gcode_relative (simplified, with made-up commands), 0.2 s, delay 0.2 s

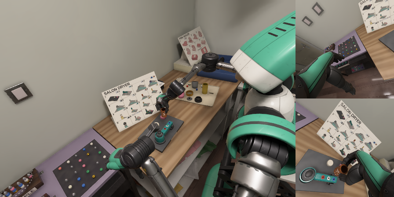R 524 1 182, 0 0 -100, 94 -35 0, 28, tips 15 25 124, 24 67 125, 6 68 125, -10 43 56, -22 42 51. L 445 429 277, 0 0 -100, -100 0 0, 96, tips 15 12 123, 21 -106 124, 4 -106 125, -13 -107 122, -28 -104 102. Base. Camera 164 602 799, 49 -64 -59, -84 -52 -15

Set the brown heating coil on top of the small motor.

T1 G91 G1 X-3.5 Y33.8 Z-10.2 A0.1 B-0.2 C1.6 S13.7
